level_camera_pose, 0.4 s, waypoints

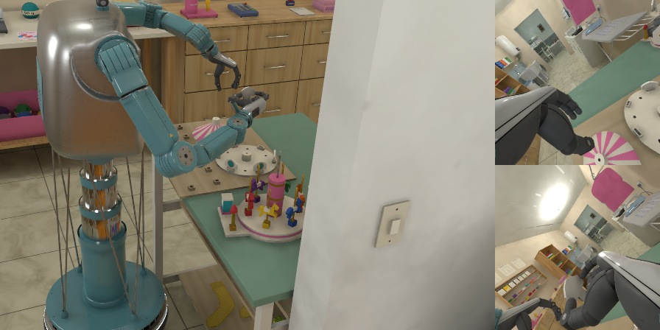R 57 808 1909, -33 -10 94, 94 -4 32, 29, tips 17 17 107, 16 76 108, 6 45 63. L -16 856 2074, 6 99 -8, -87 1 -50, 48, tips 15 -15 124, 22 -78 125, 4 -78 125. Base. Camera 1084, 4 50 87, 100 -7 0
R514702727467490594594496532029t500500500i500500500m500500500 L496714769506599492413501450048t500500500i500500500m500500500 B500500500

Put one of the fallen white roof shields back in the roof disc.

R496724737465491593594498535013t499504499i501495499 L496714769506599492413501450049t499500500
